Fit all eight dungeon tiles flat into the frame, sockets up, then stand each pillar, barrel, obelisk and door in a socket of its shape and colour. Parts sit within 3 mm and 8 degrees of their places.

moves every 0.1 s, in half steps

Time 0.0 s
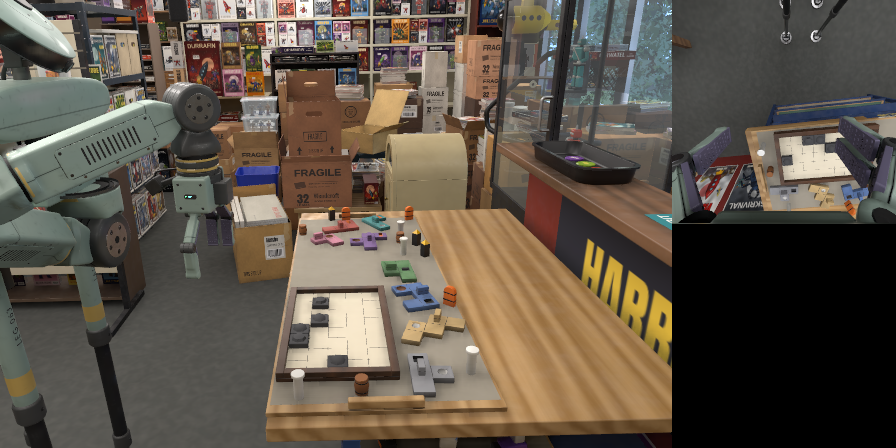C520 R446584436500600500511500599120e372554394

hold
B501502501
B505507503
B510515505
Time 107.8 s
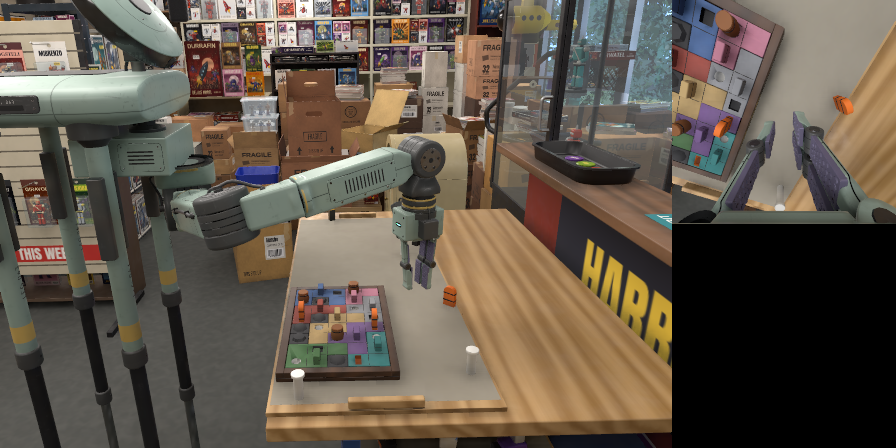C520 R536613475499600500592500540022e452570449

R610520574500436498500
R599524568500442498500
R568518546500460498500
R536512523500478498500
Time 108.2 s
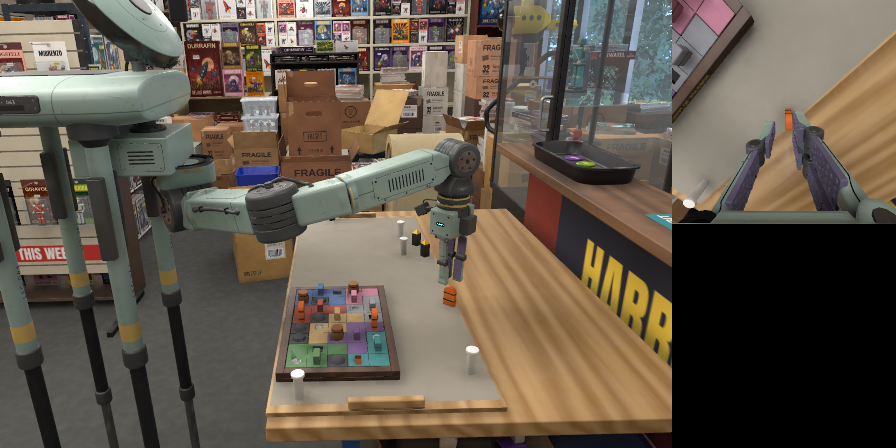C520 R556617488499600500569500573022e471572461

R515504506
hold
hold
hold
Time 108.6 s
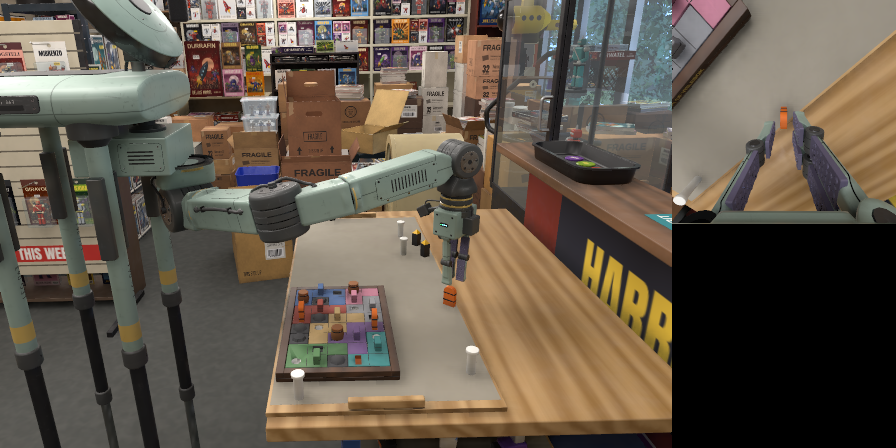C520 R558617489500600500567500574022e473573462

R498510500
R500522500
R500536500
R500540500500500500478
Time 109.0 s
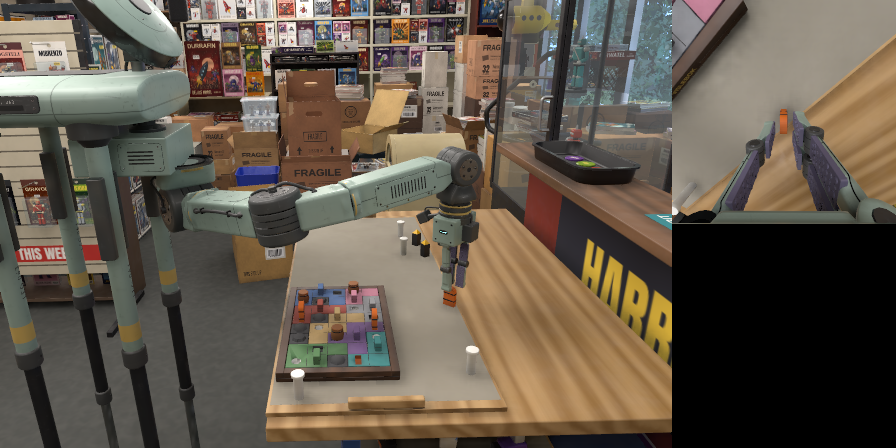C520 R558622489500600500567500574022e472574462

R498530500
R500512500
hold
hold
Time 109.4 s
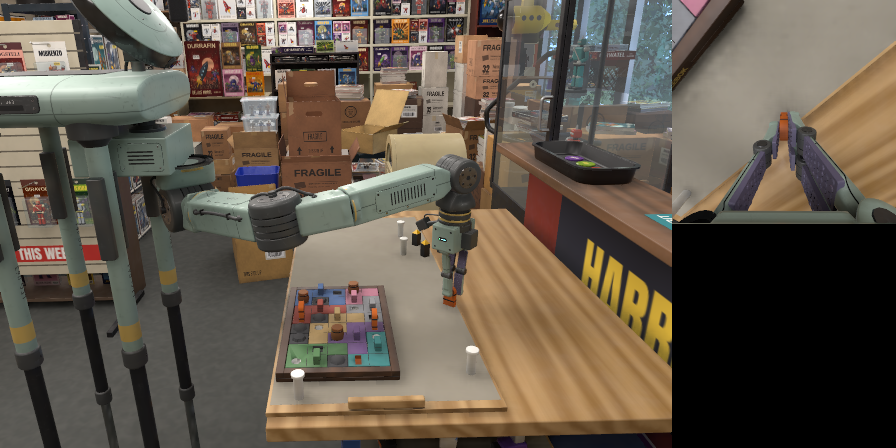C520 R557625488500600500567500574010e472576461

hold
R500484500500502500500
R495466495
R481446479500510500500
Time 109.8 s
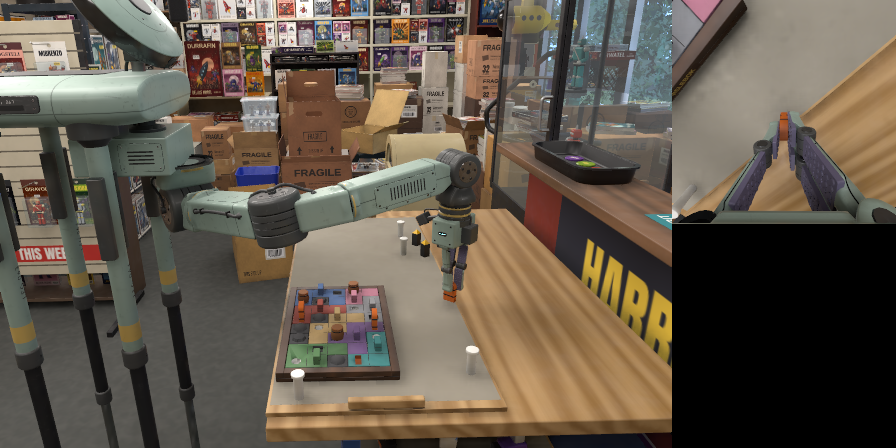C520 R557621488500600500568500573009e472575461

R459436456500520500500
R432432427500532500500
R413436406500540500500e405444450
R401456394500546502500e391450450
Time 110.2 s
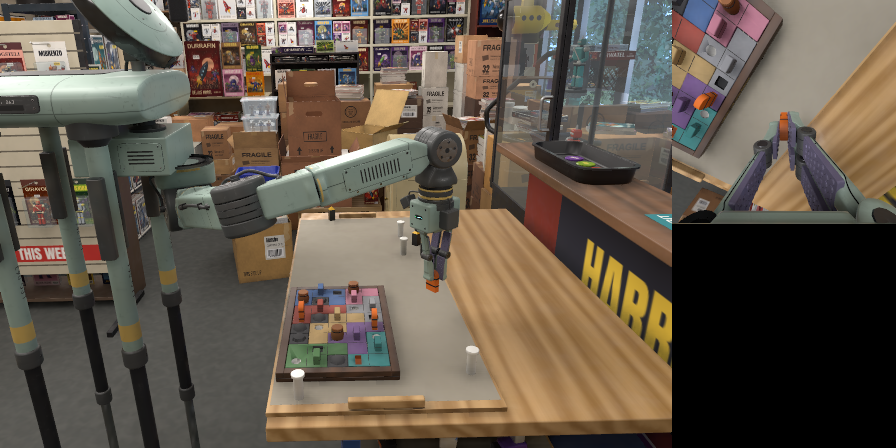C520 R542607472501600500584499555009e459567453

R398476390500548502500
R398498390500548502500
R399510392500548502500
R399528392500548502500
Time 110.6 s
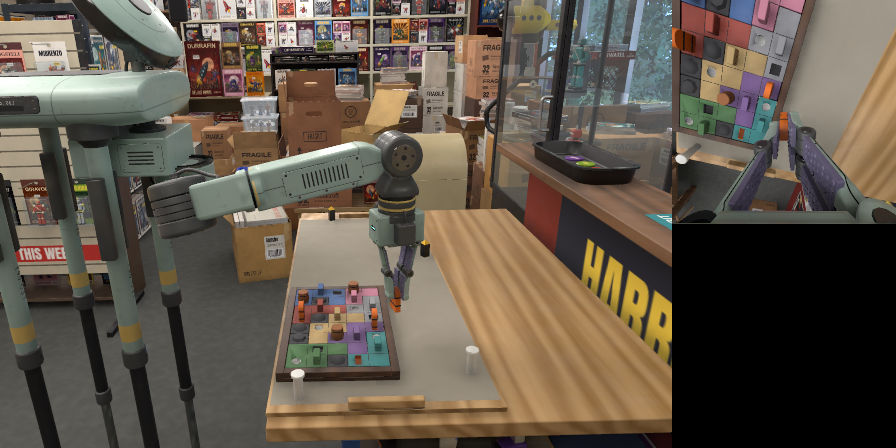C520 R521607450501600500597499524009e435563444

R403542397500544502500
R422550415500536502500
R444546440500526500500
R471534468500514500500
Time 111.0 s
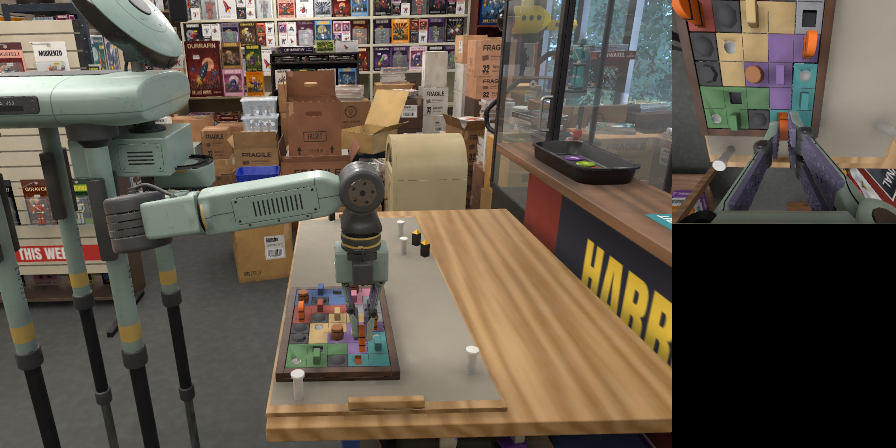C520 R507616434500600500600500500009e418568440

R488520488500506500500
R498508498
hold
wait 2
R500502500
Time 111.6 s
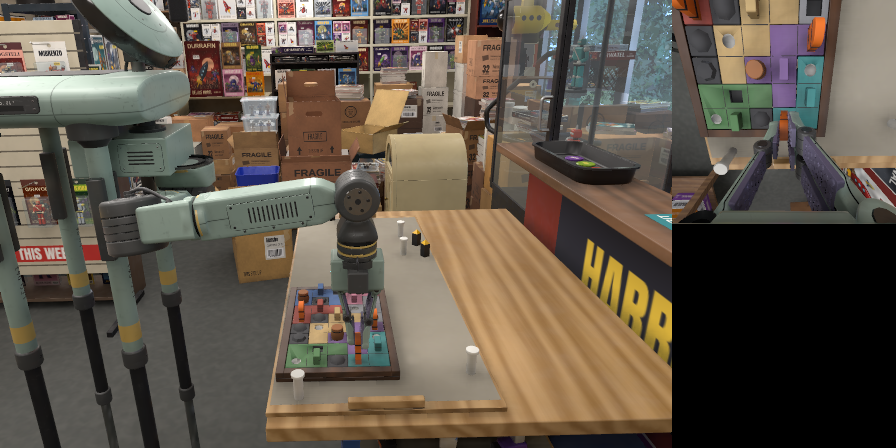C520 R506618434500600500600500499009e417569440

R500504500500502500500
R500508500
R500510500
R500510500
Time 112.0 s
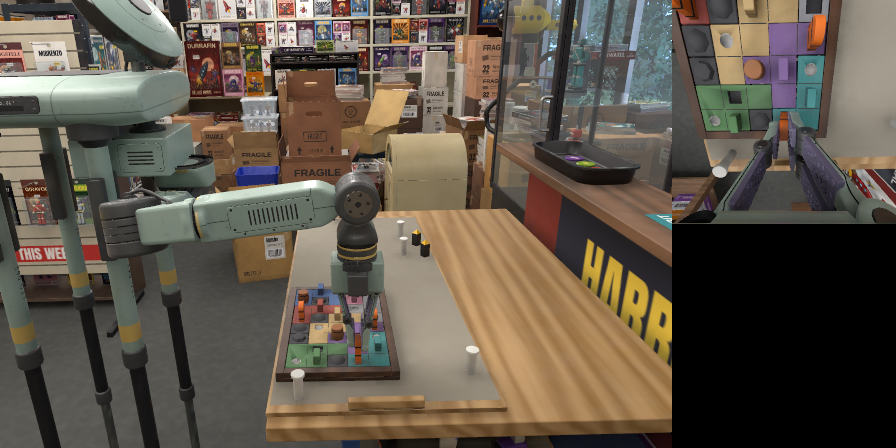C520 R506620434500600500600500498009e417570439

R500510500
R500510500
R500510500
R500508500
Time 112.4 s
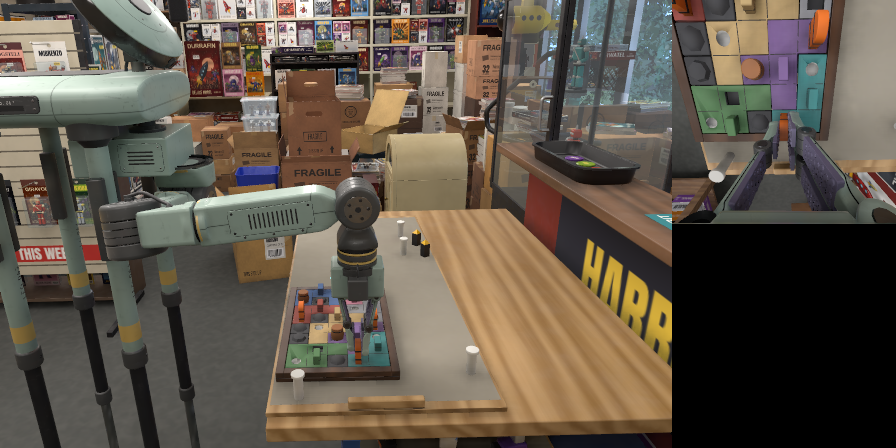C520 R506622434500600500600500498009e416571439

hold
hold
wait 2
R500502500500500500510
R500502500500500500507
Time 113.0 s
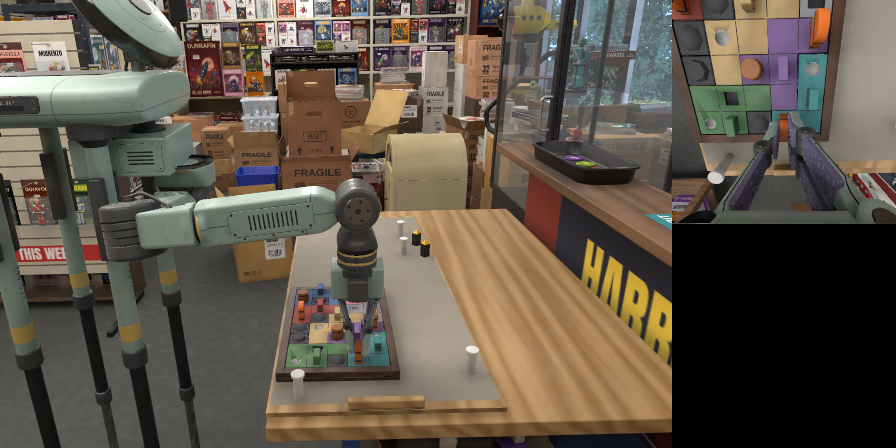C520 R506622434500600500600500498011e416571439

R500500500
hold
R500490500
R500476500
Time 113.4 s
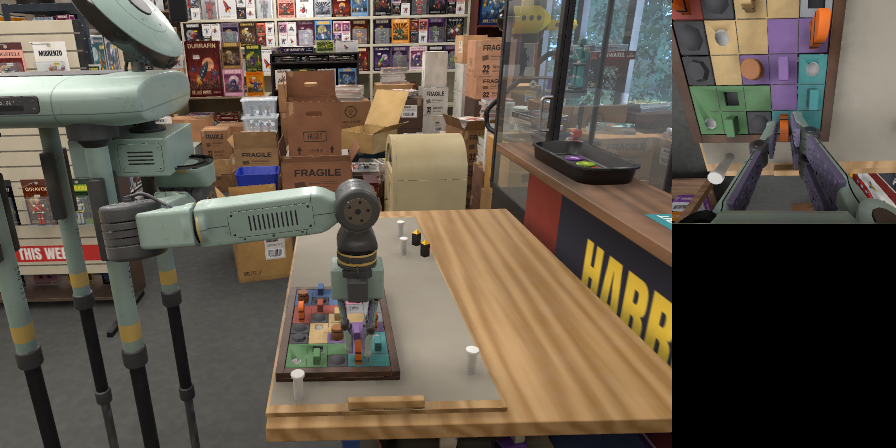C520 R506622434500600500600500498016e416571439

R503456506
R506444513500504500500
R516436538500510500514
R529436570500520500500
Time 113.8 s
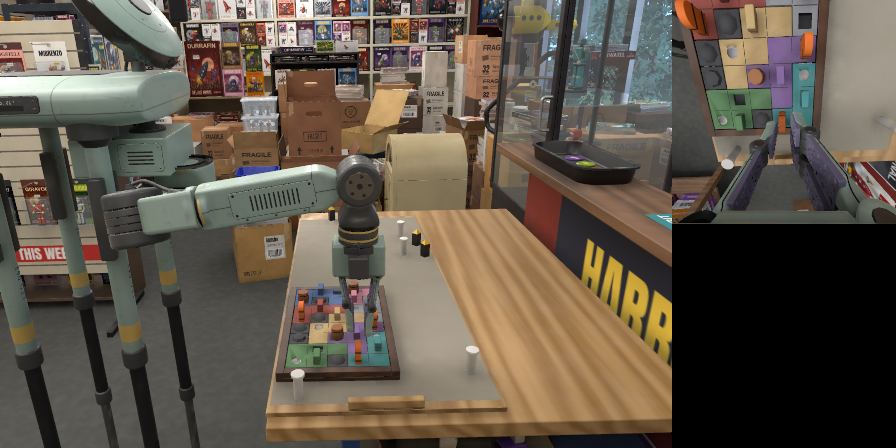C520 R507611437500600500600500495017e418566441

R542450605500526500500
R549472624500532502500
R552492630500534502500
R555500635500536500500
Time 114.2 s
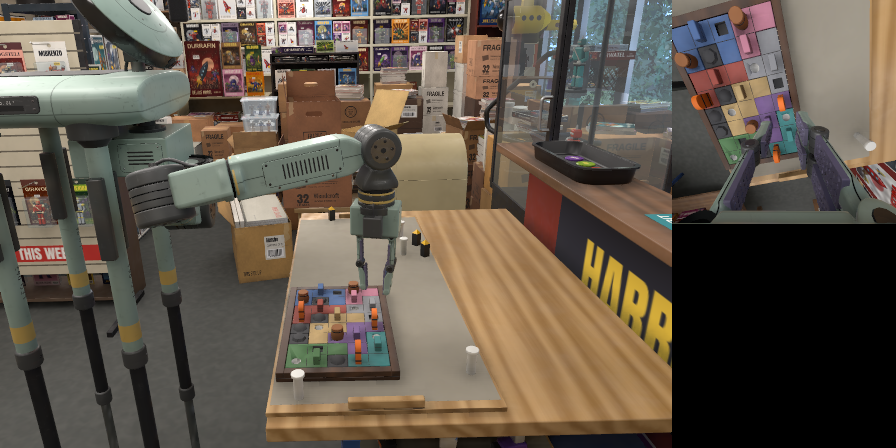C520 R517604460500600500597500475030e429558444

R555502635502536500500
R554500631502536500500
R554500631502536500500e587490537
R555500633500536498500e593502540
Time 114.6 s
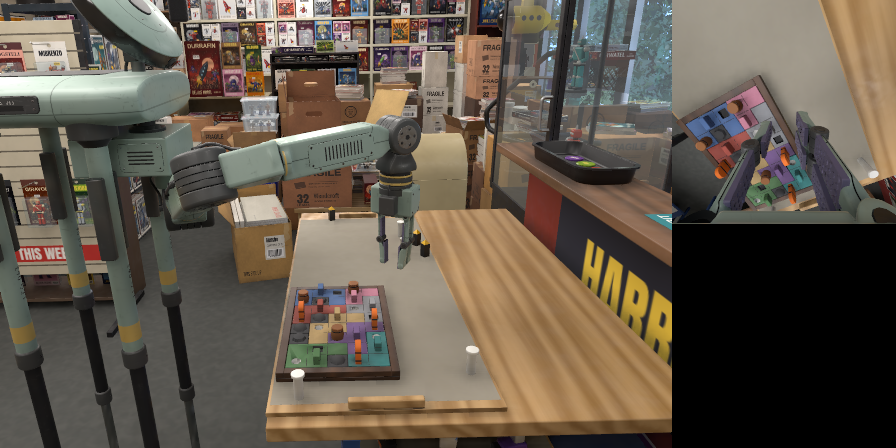C520 R528604488500600500587500451030e446554452

R554502631500536498500
R554500631502536500500
R555506635502536500500e597514566
R555516635500536498500e596524570
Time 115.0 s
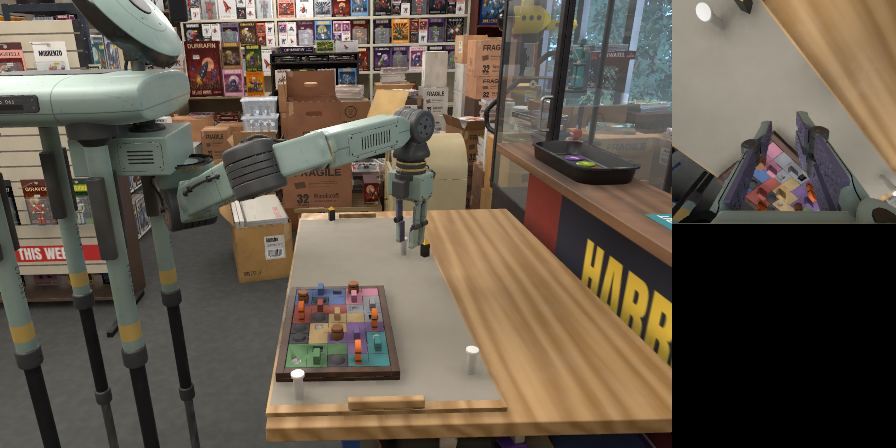C520 R539605515499600500572500431030e466554464

R555530633500536498500
R554538631500536498500
R549540624502534498500
R548542616502530498500
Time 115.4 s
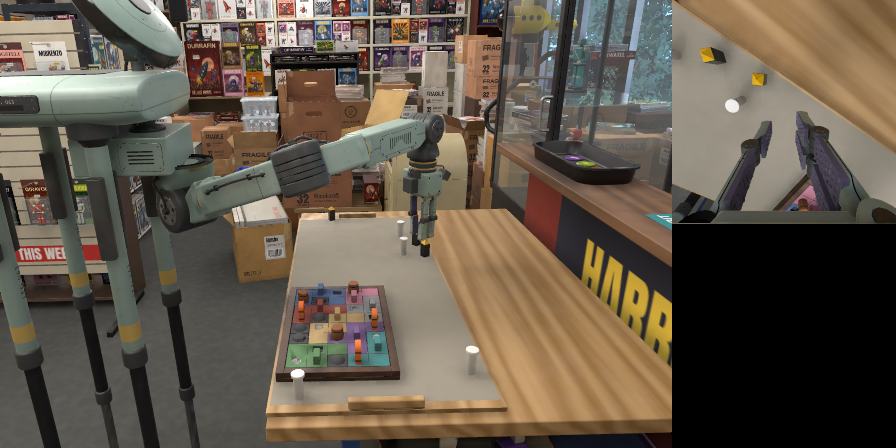C520 R550612542500600500553500415030e484558482

R538534587502524498500
R522522553500514498500
R512512524500508498500
hold
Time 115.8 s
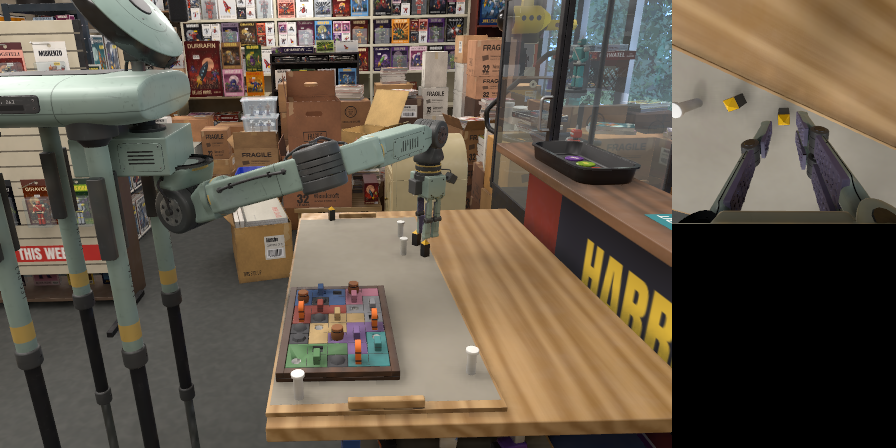C520 R555617555500600499542499409030e491560493

R502502500502500500500
R500500498
hold
R500504498500498500500
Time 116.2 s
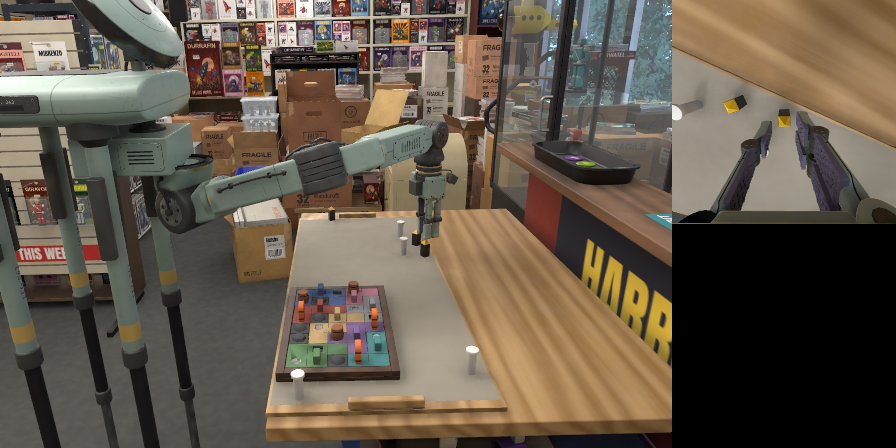C520 R556617555500600500542500409030e491560492

R500514498500496500500
R500528498500496500500
R500540500
R500538500500498500478
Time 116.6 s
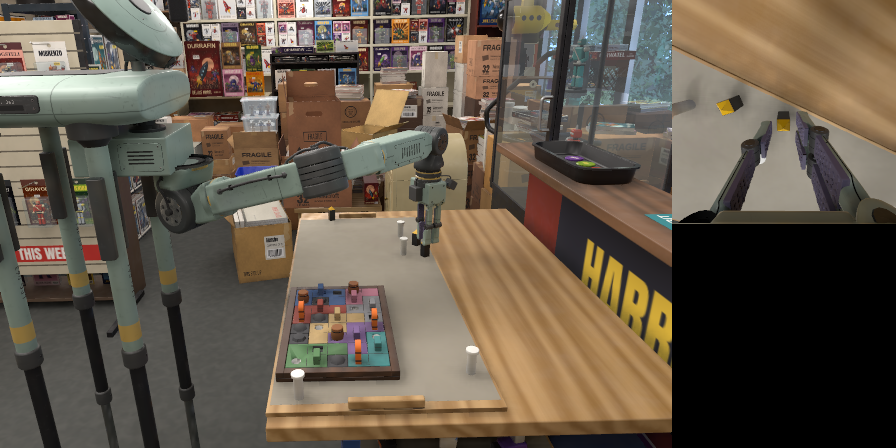C520 R556622555500600500544500410030e491563492

R500524500
hold
hold
hold
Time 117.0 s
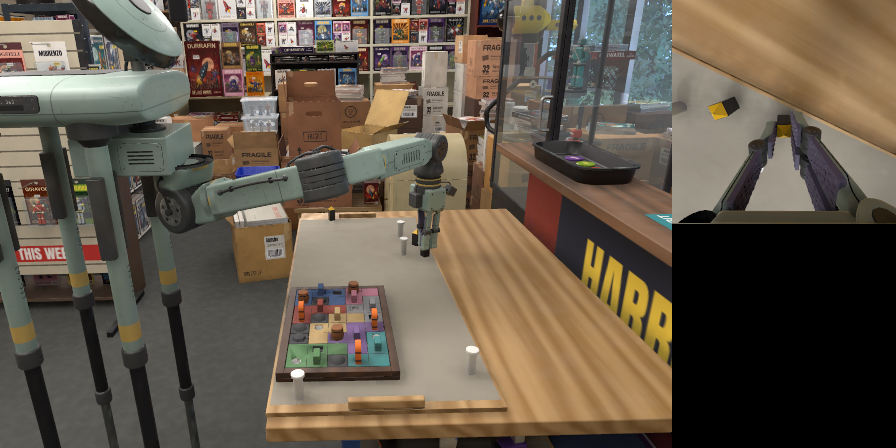C520 R556625555500600500544500410018e491564491

hold
R498482498
R495464495500502500500
R479446479500506500500
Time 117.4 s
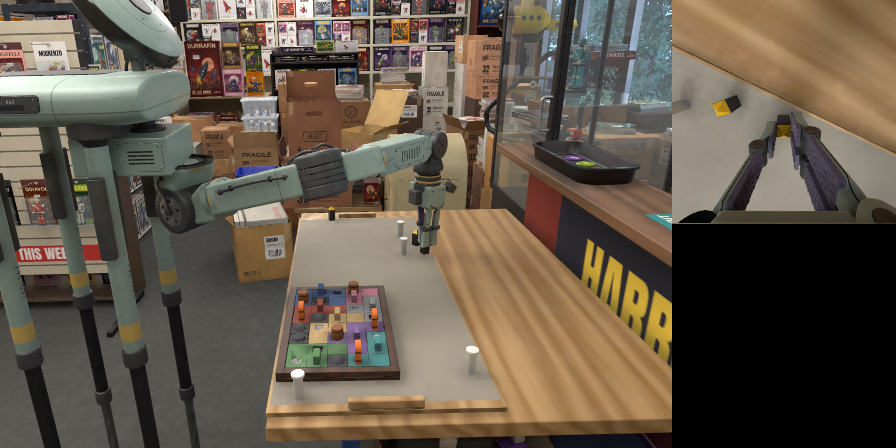C520 R555622554500600500544500410017e491562491

R459436458500510500500
R431432430500516500500e440462424
R411436410500520502500e426484402
R399456398500522502500e413494394
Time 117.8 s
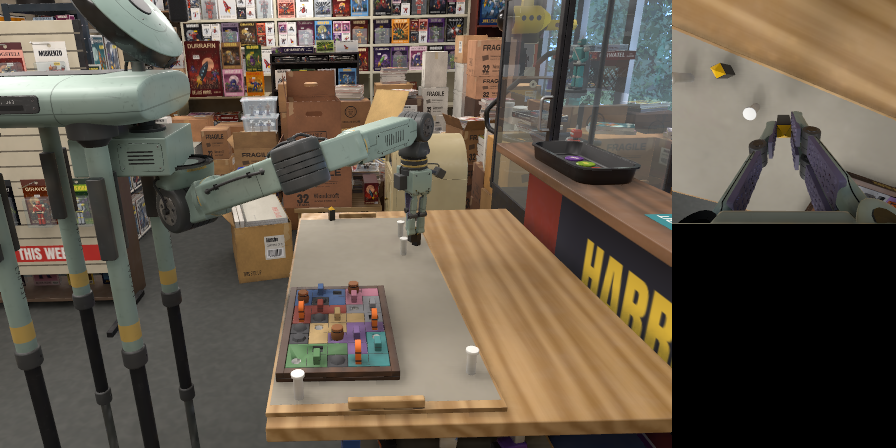C520 R543609542501600500535500406017e480556477

R394476391500524502500
R395494393500524502500
R395500393501526504500
R395512393499526504500
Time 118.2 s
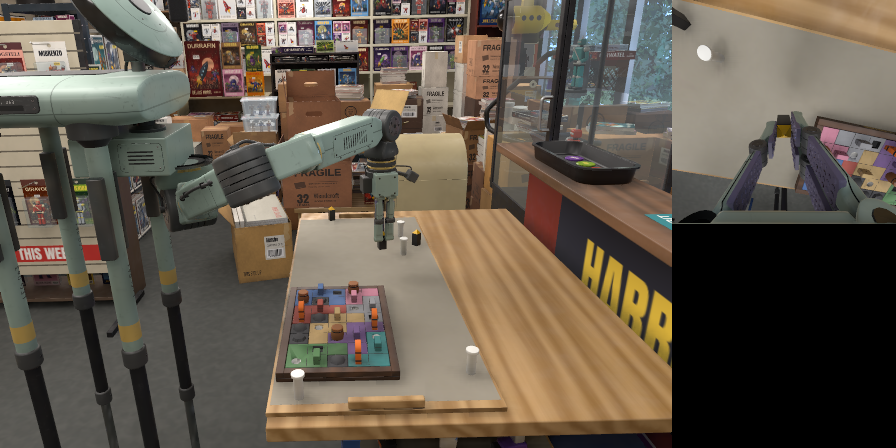C520 R521606520501600500518500402017e457555457

R395522393499524504500
R402534402500522502500
R416540414500520502500
R442544440500514502500
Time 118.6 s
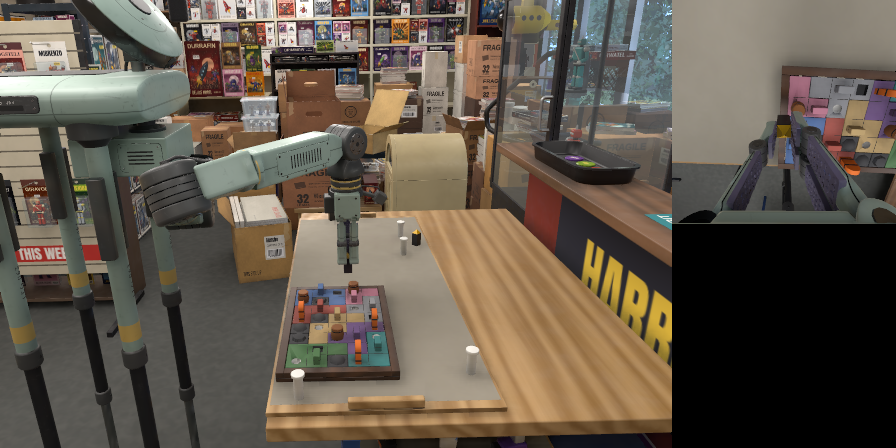C520 R502612500501600500503500400017e430559444

R469540468
R488532488498502502500
R497518496
R500506500
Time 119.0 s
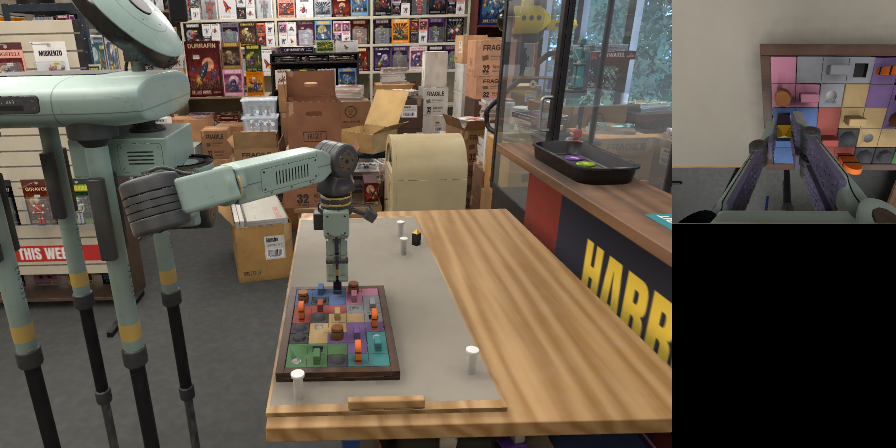C520 R498618496500600500500500400017e425562443

hold
hold
R500502500
R500506500500502500500
R500508500
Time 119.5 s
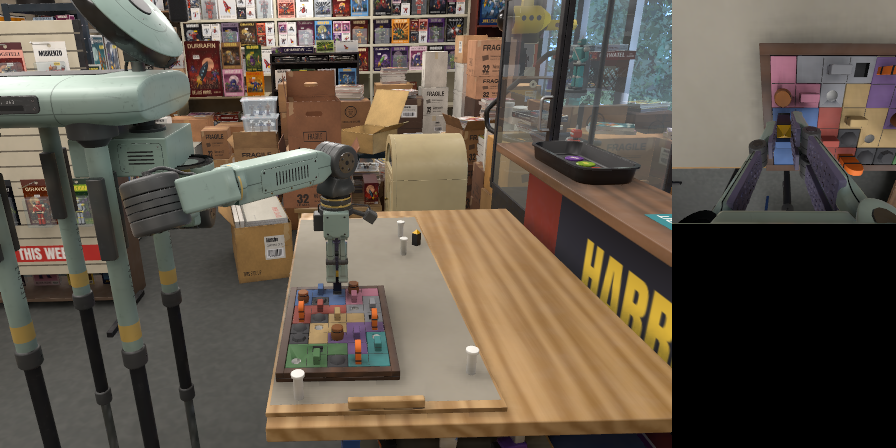C520 R498619496500600500499500400017e425562442

R500510500
R500510500
R500510500
R500510500
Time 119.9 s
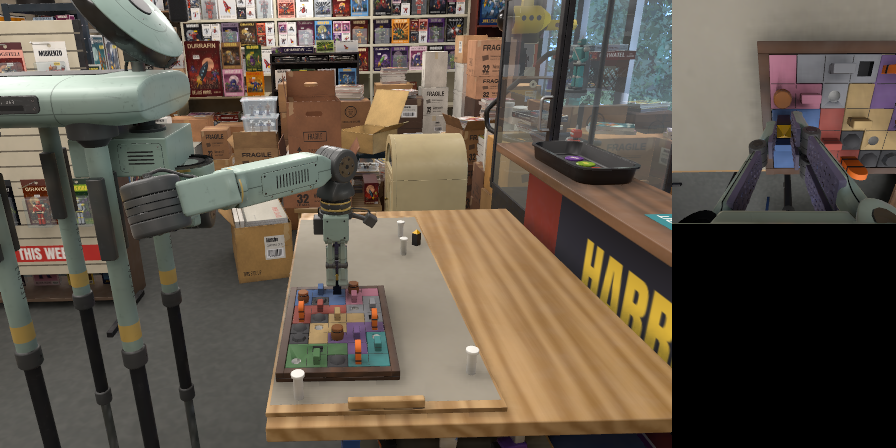C520 R498621496500600500499500400017e425563442

R500510500
R500508500
hold
hold
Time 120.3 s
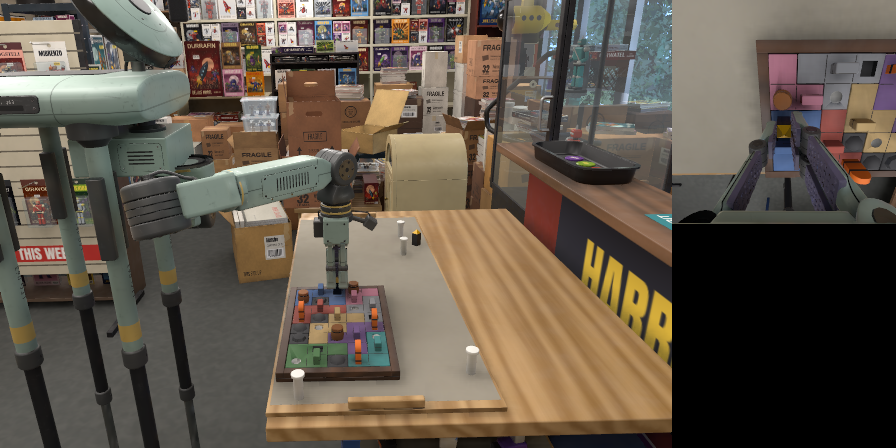C520 R498622496500600500499500400017e425563442

R500502500500500500510
R500502500500500500507
hold
hold
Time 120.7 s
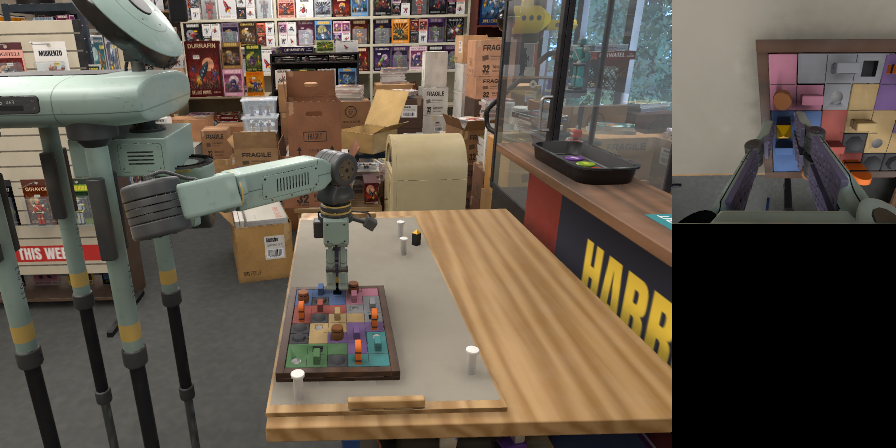C520 R498622496500600500499500400024e425563442

R500492500
R500478500
R500464500
R500454502500502500500
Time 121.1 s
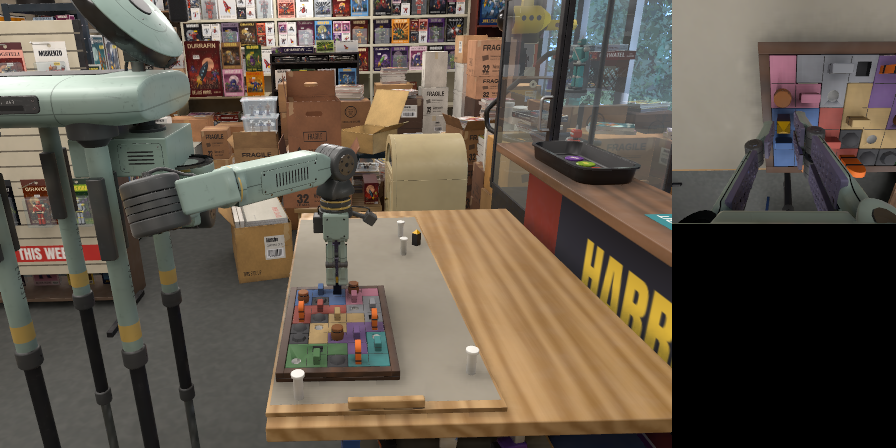C520 R498620496500600500499500400024e425562443

R510456515500504500506
R524470535500510500500
R544488562500518500500e575478525
R567496591500526500500e614498533
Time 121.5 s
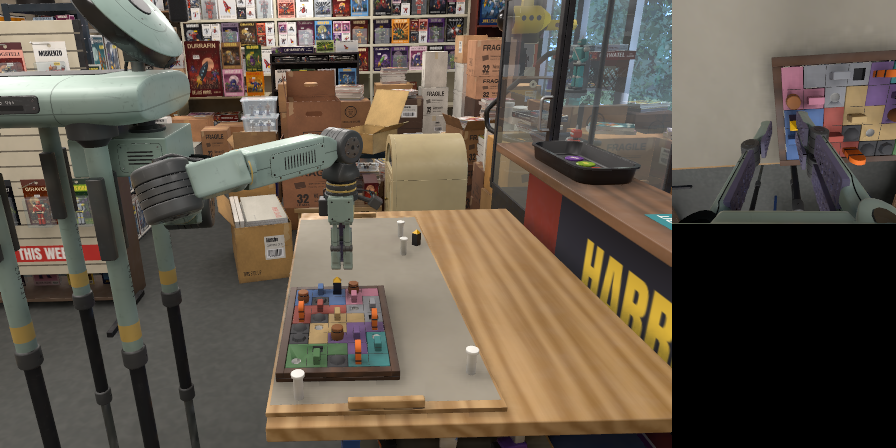C520 R502612503500600500492500400030e433557446

R580500611500532500500e635500548
R585500619500534500500e635496564
R585500621500536498500e633508573
R583500619502536498500e622512581
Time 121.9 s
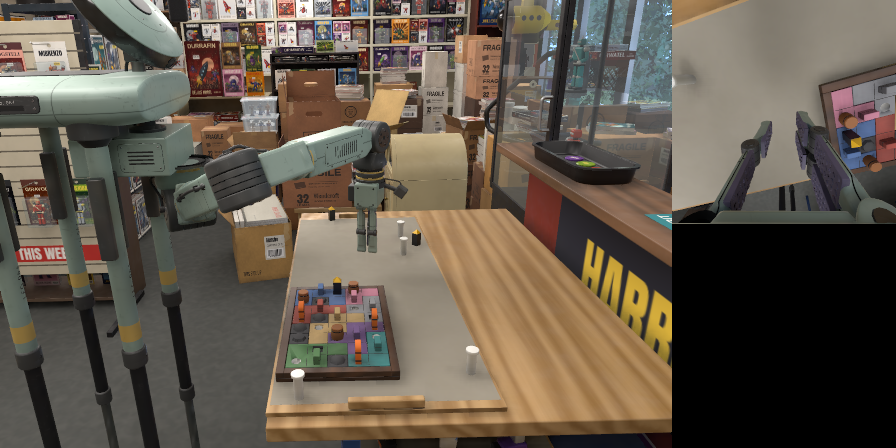C520 R519612526499600499469499405030e460557458

R586504622502536498500e611504592
R586508622500536498500
R583512619500534498500
R585514621502534498500
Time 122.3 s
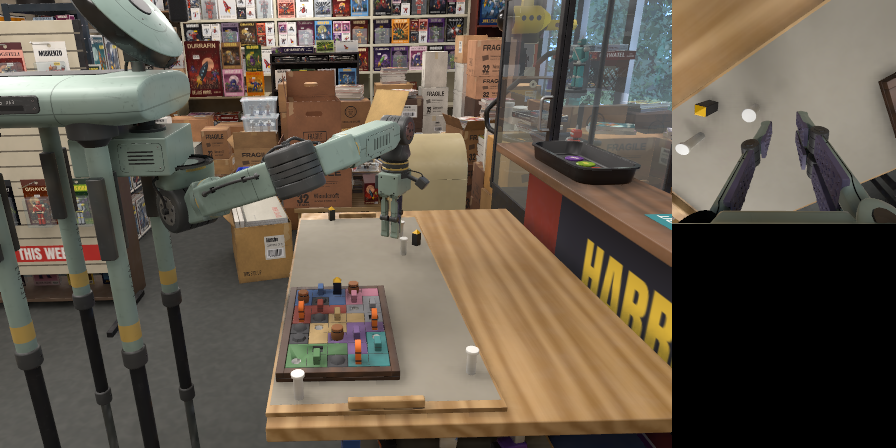C520 R534613547499600499449499414030e482557479

R582516613502532498500
R575518604502530498500
R559516582502524498500
R538510549499516496500
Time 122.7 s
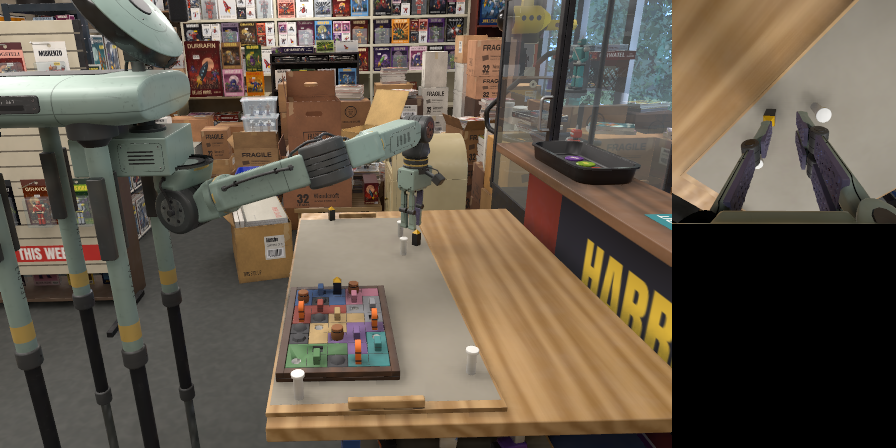C520 R550616572499600500430499428030e494560502

R519504519499508496500
R507500505
hold
hold
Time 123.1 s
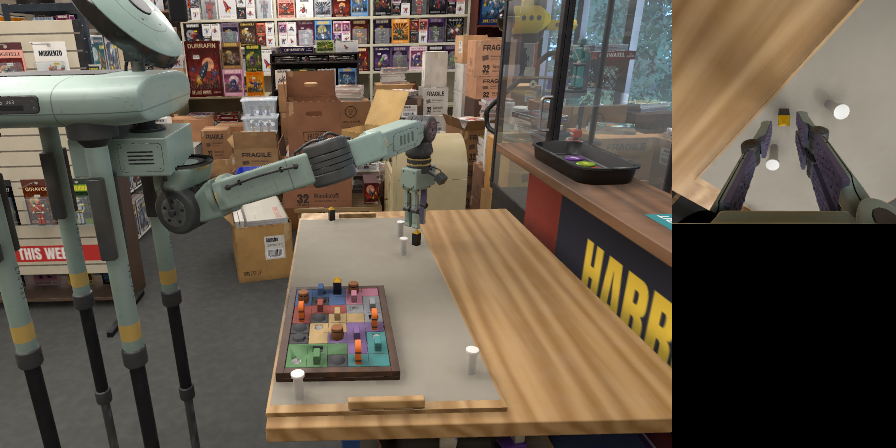C520 R553617575500600499428500431030e495560505

hold
hold
R500512500
R500524500500498500500
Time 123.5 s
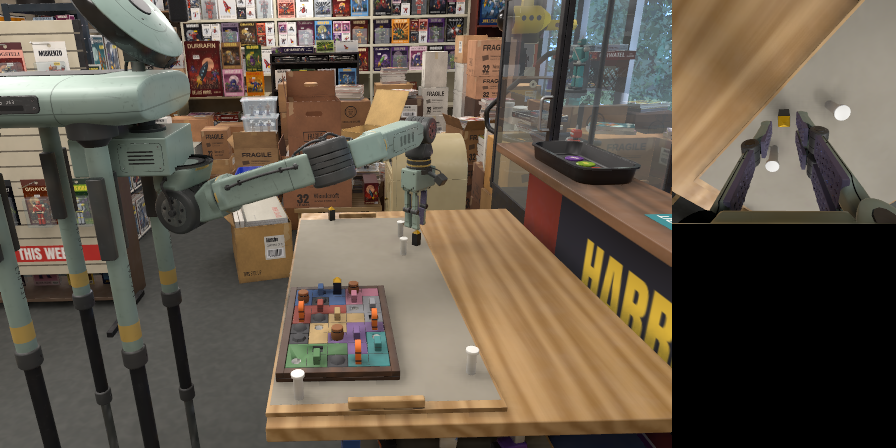C520 R553618574500600500428500431030e495560505

R500536500
R500540500500498500478
R500532500
R500516500
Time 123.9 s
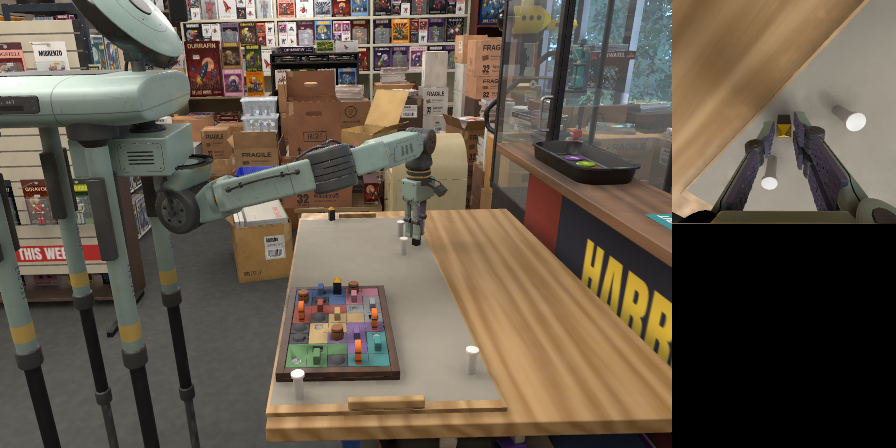C520 R553625574500600500429500430020e496563504

R500502500
hold
hold
R500482498
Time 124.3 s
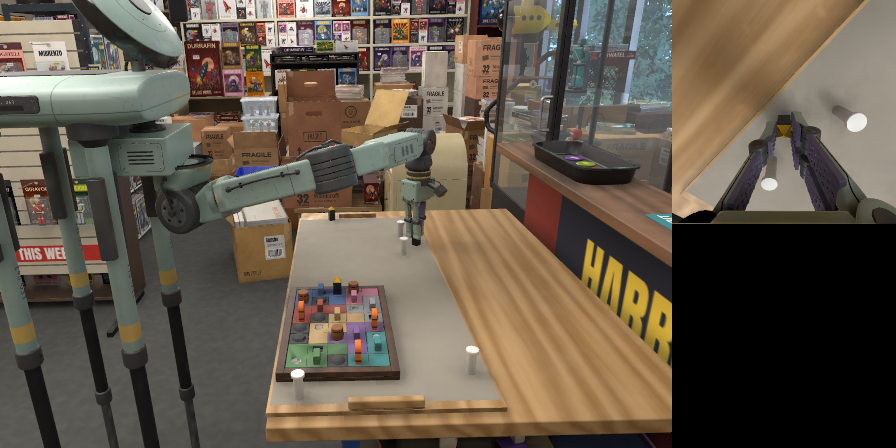C520 R553625574500600500429500430017e496564504

R497462494500502500500
R490444473500506500500
R480436446500512500500
R469430406500520500500
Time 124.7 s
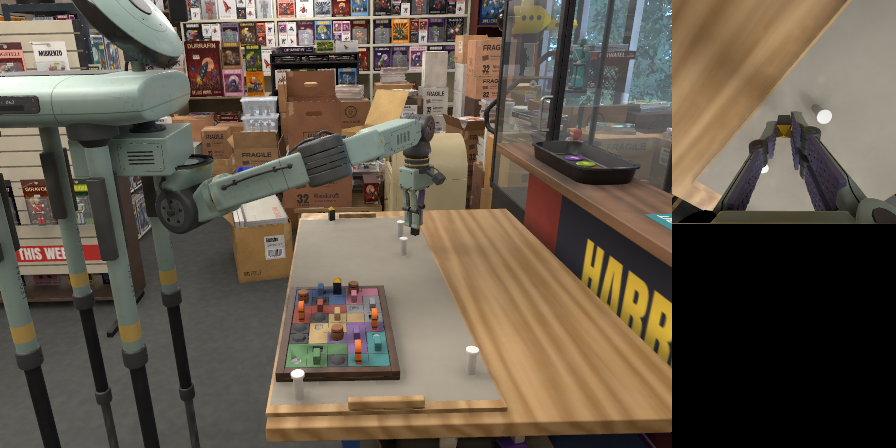C520 R550614567501600500425501434017e493558500

R458430381500526502500e446476401
R453444364500528502500e438498386
R451462362500530502500e428500390
R450482358500530502500
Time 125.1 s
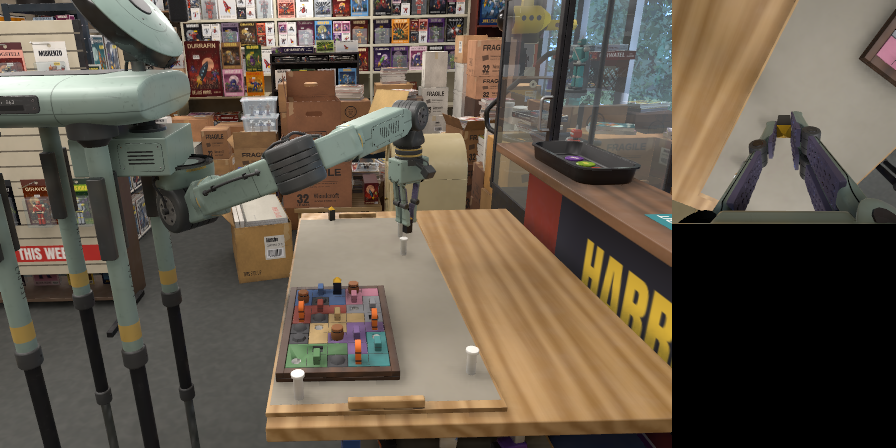C520 R542604543501600500414501448017e480555478

R450492360500530502500
R450500360500530502500
R450502360498530502500
R450502358498530502500
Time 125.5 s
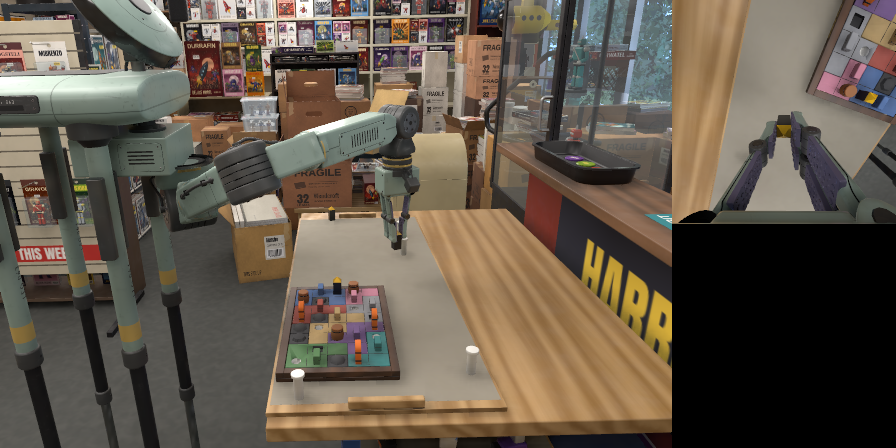C520 R532603515501600500406501467017e460554460

R450504358498530502500e404512438
R451514362500530502500
R453528366500528502500
R456542373500526502500
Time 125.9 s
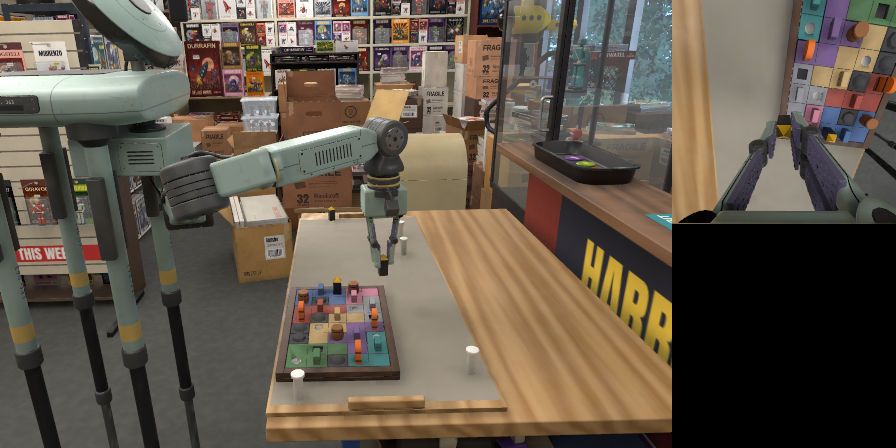C520 R520607483500600500400500490017e440557448

R460552387498524500500
R472552423498516500500
R486548462498508500500
R496536484
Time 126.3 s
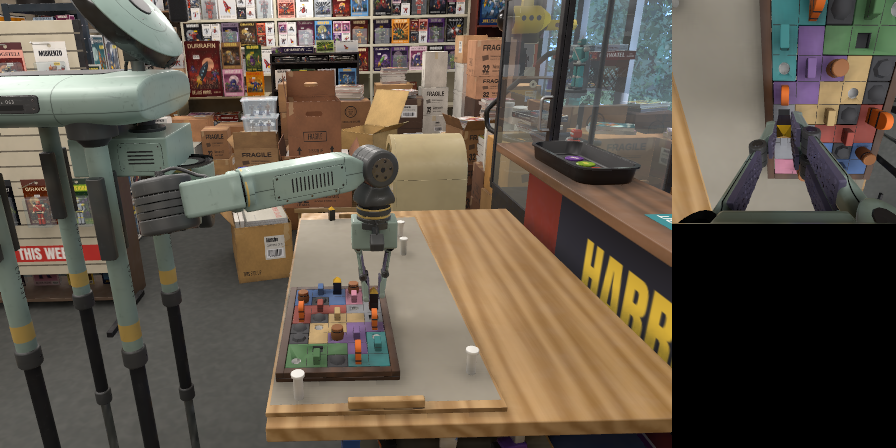C520 R515617469500600500400500500017e429562443

R499522496500502500500
hold
hold
hold
R500502500
